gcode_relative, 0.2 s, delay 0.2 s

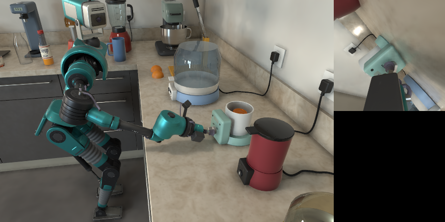R 527 -520 39, 91 10 -40, -41 30 -86, 40. Camera 276 -1153 530, 12 85 -51, 99 -14 -1

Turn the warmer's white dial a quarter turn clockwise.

G91 G1 X-0.6 Y0.7 Z-3.1 A0.1 B0.4 C-0.1 S40.0
